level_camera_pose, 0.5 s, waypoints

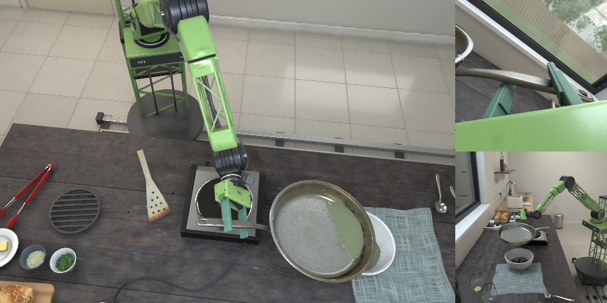R 49 972 389, 7 -1 -100, -66 -75 -4, 59. Base. Camera 1255, 2 83 56, 100 -3 0
R512743347507499400434425496059 B500500500

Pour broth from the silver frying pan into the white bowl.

R485751352490501401423437508054
